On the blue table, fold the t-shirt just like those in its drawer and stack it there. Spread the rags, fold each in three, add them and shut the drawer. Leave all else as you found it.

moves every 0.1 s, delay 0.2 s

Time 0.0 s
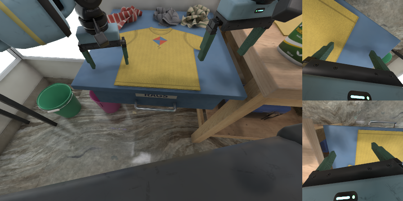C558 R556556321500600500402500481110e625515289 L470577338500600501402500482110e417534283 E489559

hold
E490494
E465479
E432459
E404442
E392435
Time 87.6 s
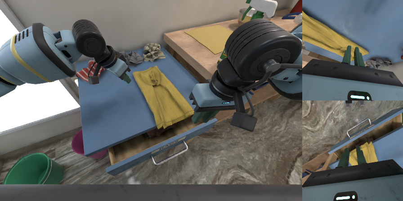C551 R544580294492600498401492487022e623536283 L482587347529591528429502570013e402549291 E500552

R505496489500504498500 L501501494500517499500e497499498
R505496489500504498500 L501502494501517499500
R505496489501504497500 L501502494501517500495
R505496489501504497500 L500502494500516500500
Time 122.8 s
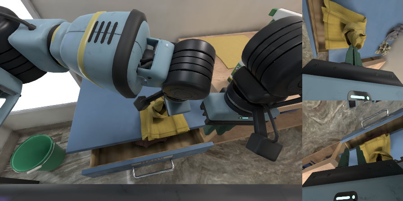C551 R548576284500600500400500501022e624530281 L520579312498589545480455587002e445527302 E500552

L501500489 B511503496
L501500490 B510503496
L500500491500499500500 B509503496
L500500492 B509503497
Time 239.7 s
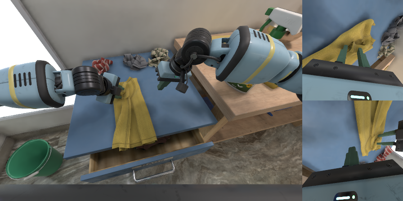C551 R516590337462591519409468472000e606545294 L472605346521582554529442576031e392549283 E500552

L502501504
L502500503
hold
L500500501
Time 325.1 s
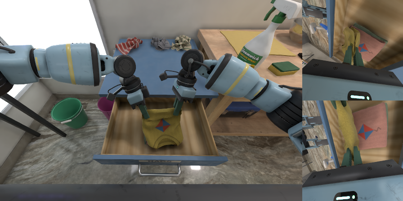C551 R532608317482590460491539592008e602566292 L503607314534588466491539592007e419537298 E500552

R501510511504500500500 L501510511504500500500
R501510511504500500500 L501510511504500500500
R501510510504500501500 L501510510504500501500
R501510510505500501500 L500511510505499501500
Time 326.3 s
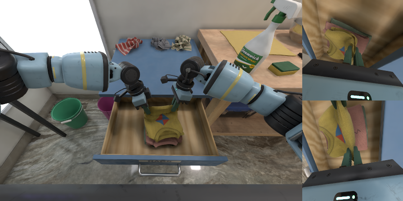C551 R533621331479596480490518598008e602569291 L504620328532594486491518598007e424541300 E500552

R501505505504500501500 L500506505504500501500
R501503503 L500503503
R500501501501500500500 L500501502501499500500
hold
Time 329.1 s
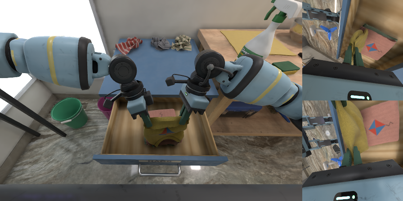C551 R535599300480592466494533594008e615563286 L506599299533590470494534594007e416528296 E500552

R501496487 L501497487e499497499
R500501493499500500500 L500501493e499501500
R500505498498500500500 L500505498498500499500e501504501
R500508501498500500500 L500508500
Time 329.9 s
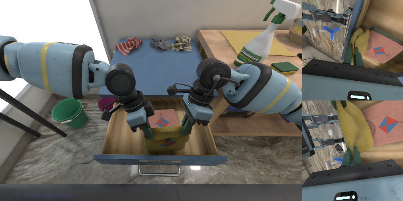C551 R536602293480591463494536593008e616565284 L506601292533589468494536593007e416529296 E500552

R499504513 L499504514498500500500
R499504515498500500500 L499504516
R499504516 L499505515
R499505515499500499500 L499506514499500500500
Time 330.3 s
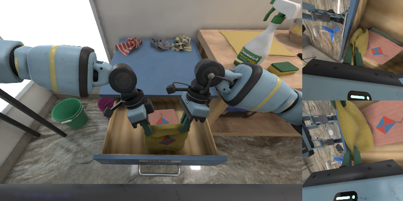C551 R535604298479590462494538592008e615566285 L506603296533588466494538592007e416532297 E500552

R499506514 L499506514
R499507514499500500500 L499507514499500500500e504505502
R499507514 L499507514499500500500e505503502
R499507514499500500500 L499507514
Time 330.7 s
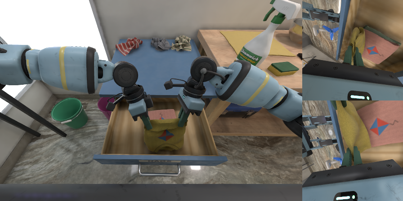C551 R535606305480590460494539592008e611567287 L506605303533587464494540592007e418535298 E500552

R499507514 L499507514
R499509513501500500500 L499509513
R499510513502500500500 L499510513502500500500
R500510513503500500500 L499510513503500500500
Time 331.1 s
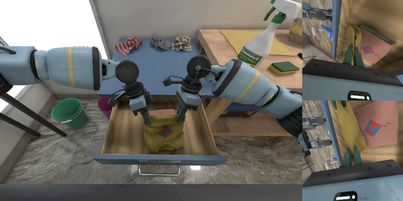C551 R534609310480589459494541591008e608567288 L505608308533587464494540591007e420537298 E500552

R500511513503500500500 L499511513503500500500
R499511513503500500500 L499511513503500500500
R499511512503500500500 L499511513503500500500
R500510512504500500500 L499511512504500501500
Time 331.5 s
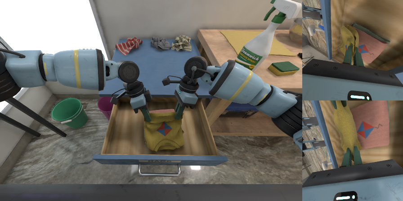C551 R534613316480591463494537593008e606568289 L505612314533588467494537593007e421540299 E500552

R500510511505500500500 L500511510505500501500
R500510511505500501500 L500510510505500500500
R499510510506500501500 L500510510505500500500e504498501
R500510510506501500500 L499510510506500500500e503498501
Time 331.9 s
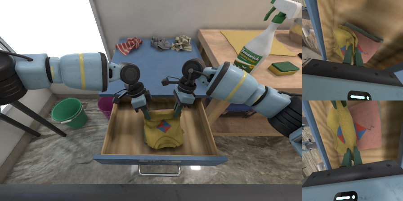C551 R534617321480593468494532595008e605569290 L505617319532590472494532595007e423542299 E500552

R500510509505500500500 L500509510506500500500
R500510508505500500500 L500510508505500500500
R500510508505500500500 L500510508505500501500
R501508506504500500500 L500508506504500501500
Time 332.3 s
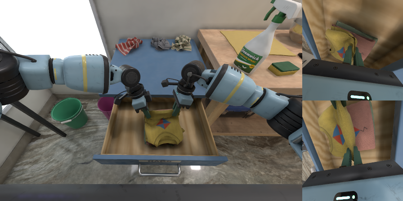C551 R534622325479595476494523597008e604570289 L505621324532593480494523597007e424542300 E500552

R500505504503500501500 L500505504503500500500
R500502502
R500501501501500500500 L500501500501500500500
L500500500
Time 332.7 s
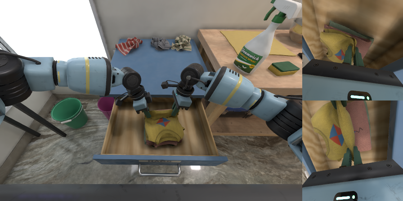C551 R534625327479596481494518598008e605571289 L505624326532594484494518598007e425543300 E500552

hold
R500498500 L500498500
R500493498499500500500 L500494498499500500500
R500488495498500500500 L500488495498500500500
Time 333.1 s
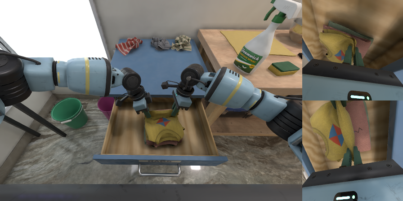C551 R534625328479596481494518598008e605571289 L505624326532594485494518598007e425543300 E500552

R501481492497500500500 L500481491497500500500
R501476488496500500500 L500476489496500500500
R501475487495500499500 L501474488495500500500e495486498
R500475486495500499500 L501475486495500500500e496484498
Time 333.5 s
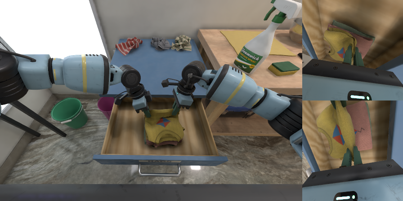C551 R534619325478595479494521598008e606569289 L505618323532593482494521598007e423540299 E500552

R500475485496500500500 L501476485496500500500
R501475484497500500500 L501476485497500499500
R501475484497500500500 L501474484498501499500
R500475483 L500474483498501500500
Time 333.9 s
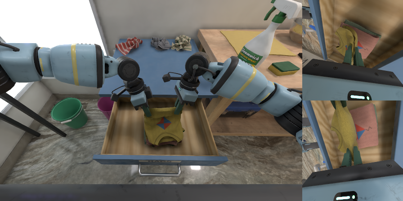C551 R534609320479594473494526596008e607566289 L505609318532592477493526596007e421534299 E500552

R500474481498501500500e503494500 L500474482e495483496
R501474480e508488499 L501474481e495482495
R501475479 L501475480498501500500e494485495
R501477478498500500500 L501477479e494487495
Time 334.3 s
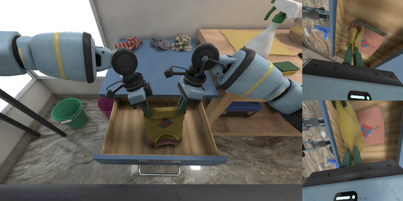C551 R534597311479593471495529596008e611561289 L505596310532591475494528596007e417526296 E500552

R501479478 L501479479e495487495
R501482478 L501481478498500500500e495488495
R500484477499501500500 L500484477e496488495
R500487476498501500500 L500487476498501500500e495489495
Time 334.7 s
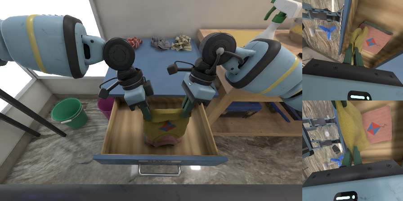C551 R535588303479593470495530595008e614558288 L506587302532591474495530595007e416522295 E500552

R500488474 L501488475
R501489472498500500500 L501489473499501500500
R501490471498501500500 L501490471498501500500
R500492471498501500500 L500492471
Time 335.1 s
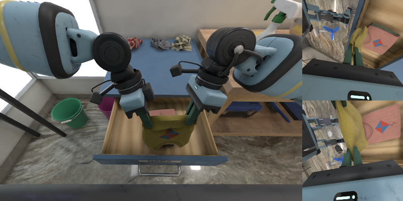C551 R535582293479593469496531595008e616555287 L506581291532590472495531595007e414517292 E500552

R500494472 L500493473498501500500e498491496
R500495473498500500500 L500495475e500492497
R500498476 L501498477498501500500e500496499
R500502479498500500500 L501501479e501498500
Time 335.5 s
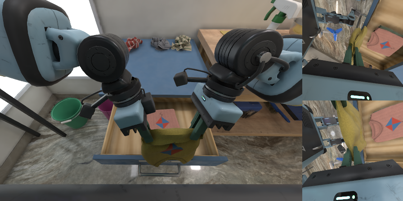C551 R535579280478592468497533595008e618554285 L506578279532590470496533594007e413513291 E500552

R500507481497500500500 L500506480498500500500e501501501
R500510482 L500510481498500500500e502502502
R500512485498500500500 L500513485497500499500e502503502
R500513489497500500500 L500513489497500499500e502506503
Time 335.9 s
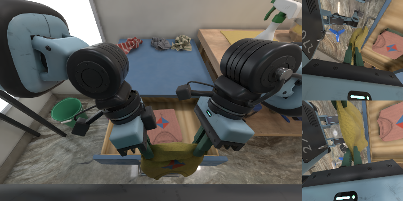C551 R535580271478591465497535594008e619555285 L506578270531589468497535594007e414512291 E500552

R500514495 L499513495e501509504
R500514500498500500500 L500514500498500500500e502508504
R500514503498500500500 L500514503498500500500e502510504
R500514505498501500500 L500514504498500500500e501511504
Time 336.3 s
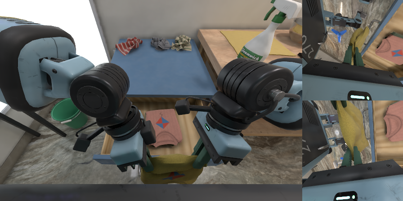C551 R535585266479590463497538593008e620559283 L506584265532588465497538593007e415515292 E500552

R500512506498501500500 L500512506498500500500
R500510508 L500511507498500500500
R500508511498500499500 L500508511
R500507513 L500506514499500500500
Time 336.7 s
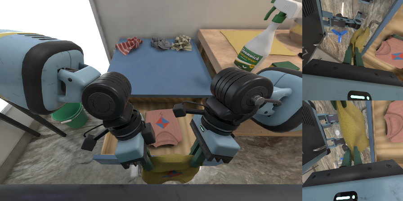C551 R535591268478589460498540591008e621562282 L506590267532587463497540591007e415519294 E500552

R500506516499500500500 L499506517498500500500
R500505519499500500500 L499506519
R500505520498500500500 L500505519498500500500
R500506519 L500505519e501507502
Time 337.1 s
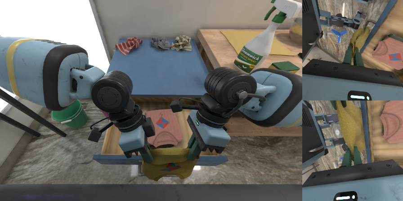C551 R535594274479588458498542591008e620564282 L506593274532586460497543590007e414524295 E500552

R500506518499500500500 L499506518499500500500e502506502
R500506517499500500500 L499507517499500500500e502507502
R499507517499499500500 L500508516e501508502
R499509516 L500509515499499500500e502508503
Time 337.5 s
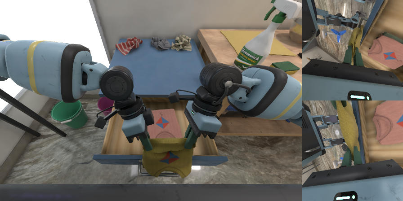C551 R535597282479587457498544590008e618565283 L506596281532585459497544590007e415527296 E500552

R499507516499500500500 L500507516499499500500
R500507516499500500500 L499507516
R500508516 L499509515499500500500
R500508516499499500500 L500508515498499500500
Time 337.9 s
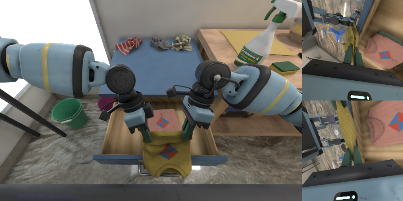C551 R535600289479587455497545589008e616566284 L506599288532585458496545589007e415530296 E500552

R500507512 L500507512
R500505508499500500500 L500504508
R500502504 L500502504
L500501501
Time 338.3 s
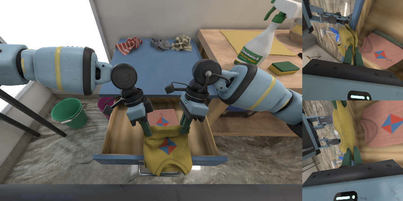C551 R535603295479586454496547588008e614567285 L505602294533584457496547588007e417534297 E500552

hold
R499500500
hold
R500500500
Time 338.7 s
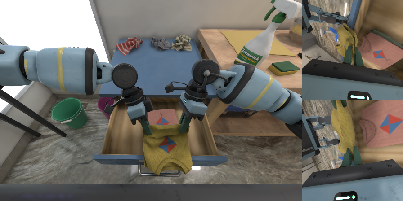C551 R535604296479586453496547588008e613567285 L505603295533584457496547588007e417535297 E500552

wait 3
R500503503 L500502503
R500506506499500500500 L499505506499500500500
R499508509 L499509509
R499509511498500499500 L500510511499500499500
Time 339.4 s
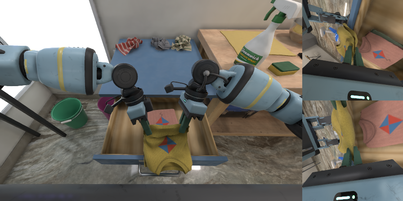C551 R535604297479586453496547588008e612568286 L505603296533584457496547588007e417536298 E500552

R500510512 L500511512498500499500e505507502
R500511512499500500500 L499510512
R500511511499500500500 L499510512499500500500
R500510511 L499510511
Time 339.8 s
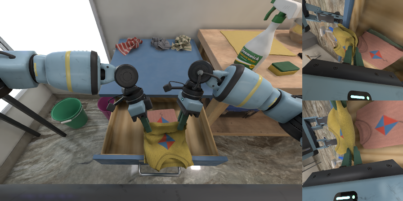C551 R534608301480585452496549587008e610569287 L505607300533583455496549587007e418538298 E500552

R499509511500500500500 L499510511
R499509511501500500500 L500510511501500501500
R500510512502500500500 L500510510502499501500
R500509512503499500500 L499509510503499500500
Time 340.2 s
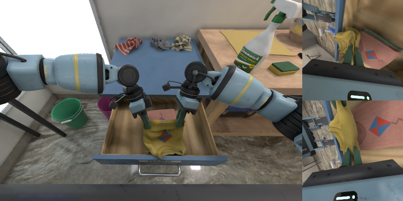C551 R534613307480585451496549587008e607570288 L505612305533583454496549587007e421542299 E500552

R499509511503499500500 L499509511503499500500
R499509511503499500500 L499509511503499500500
R500508511503500500500 L500509511503500500500
R500508512504500500500 L500508510503500500500
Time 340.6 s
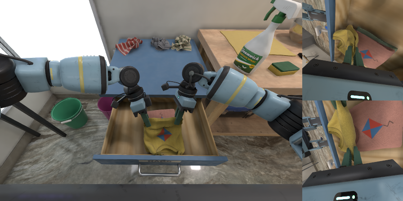C551 R534616311480587454495546589008e605571289 L505615309533584458495546588007e422544299 E500552

R499508512505499501500 L499507510505500500500
R499507511506500501500 L499507511506500501500e501496500
R500506511506500500500 L499507512507500501500e503495501
R500506511507500500500 L500506512507500500500e503495501
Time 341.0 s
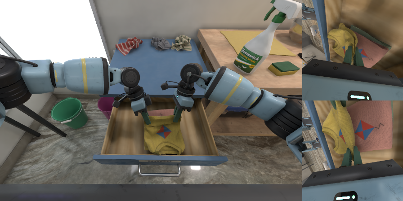C551 R534620317480589460494540592008e604571289 L504619314533587464495540591007e423545299 E500552

R499506512507500501500 L500506511507500500500e500499500
R500506511507500501500 L500506511507499501500e501498500
R500505511507500500500 L500505511507499501500
R500504511507500500500 L500504511507500500500
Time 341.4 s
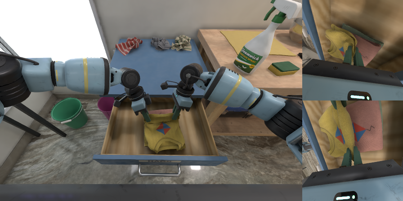C551 R533623321479593469494531595008e604571289 L504622319533591473494531595007e424544300 E500552

R500505510507500501500 L499505510507500500500
R500504509507500501500 L500504510507500501500
R500503508506500500500 L500502508506500501500
R501502506505500500500 L501502505504500500500
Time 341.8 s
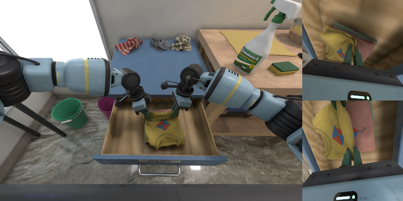C551 R534625325479595477494522597008e604572289 L504624323532593481494522597007e424543300 E500552

L500501502502500500500
L500501501501500500500
hold
hold
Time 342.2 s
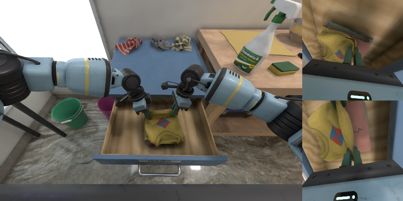C551 R534626328478596483494516599008e605572288 L504625326532594487494516598007e425543300 E500552

hold
R500500502502500500510 L499500501502500500506
R499500504505500500525 L499499503505500500526
R499499505508500500500 L499499505508500501500
R499498506509500501517 L500499506509500501521
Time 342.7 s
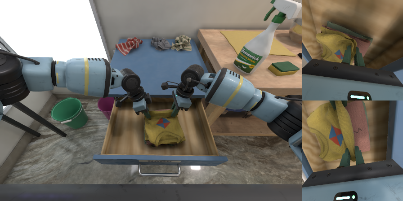C551 R533626328478597486494512599029e606572288 L504625326532594490494513599025e424542300 E500552

R500498506509500501500 L500498507509500501500e502487500
R500498506509500501506 L500498506509500501506
R500498505507500500500 L500497505507500500500
R500499503504500500500 L500498503504500500500
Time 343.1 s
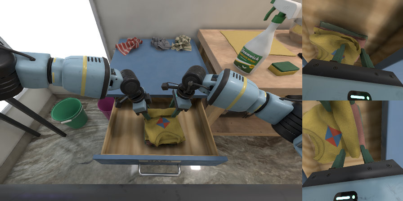C551 R533625331478597498493501600052e608571287 L504624329531595501493501600052e424538300 E500552

R500499502502500500500 L500499502502500500500
hold
R500500500
hold
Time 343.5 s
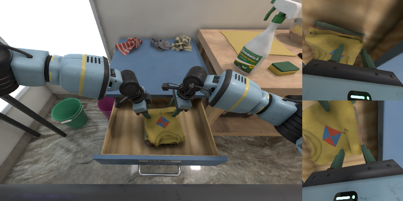C551 R533625332477597503494495600052e609571286 L504624330531595507493495600052e425536300 E500552

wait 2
R500498497 L500498497
R500497494500499500500 L500497493500499500500
R501496493 L500496492
R501496494500499500500 L500496492500499500500
R501497496
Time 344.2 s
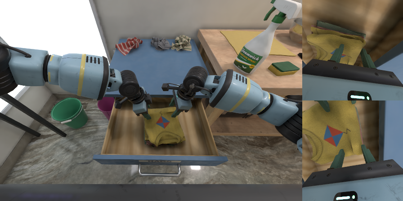C551 R533624330477597503493495600052e610571286 L504623328531595507493495600052e424534299 E500552

hold
L500500500
hold
R499501500
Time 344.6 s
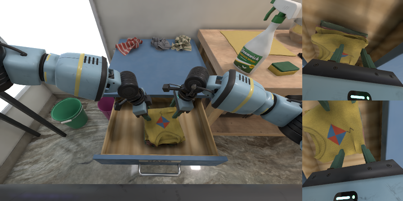C551 R534623329477597503492495600052e611571285 L504622327531595507492495600052e424534299 E500552

R499503500 L500502500
R500505500 L500504500
R500505500 L500506500
R500505500 L500506500
R500505500 L500506500
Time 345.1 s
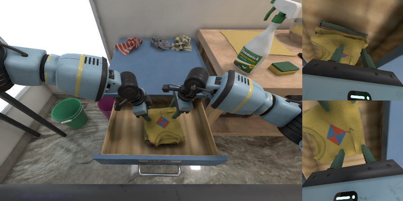C551 R534624329477597503492495600052e611571285 L504623326531595507492495600052e424534299 E500552

R500506500 L500505500
R500506500 L500505500
R500505500 L500505500
R500505500 L501505500
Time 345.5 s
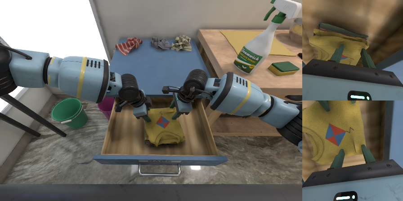C551 R534626329477597503492495600052e610572285 L504625327530595507492495600052e424536300 E500552

R500505500 L501505500e504499501
R500505500e501499501 L500506500e504499500
R500505500 L499505500e503502501
R501505501 L500505500e500503500
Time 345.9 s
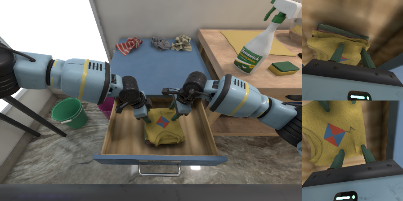C551 R533628329477597503492495600052e610573285 L504627326531595507492495600052e425536300 E500552

R500506500 L500506500
R500506500 L500506500
R500507500 L500507500
R500500500 L500500500
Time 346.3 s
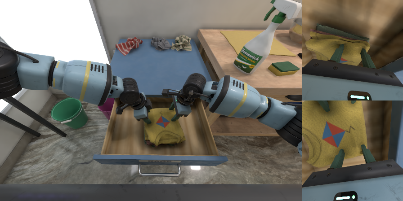C551 R534630329477597503492495600052e610573285 L504629327531595507492495600052e426537300 E500552

R500499500500500500497
R500501501500500500490
R500501500500500500505
R500501500500500500509
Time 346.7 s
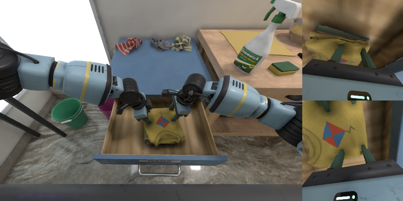C551 R533630329477597503492495600043e610573285 L504630327531595507492495600052e426538300 E500552

hold
hold
hold
R501496500 L499495500
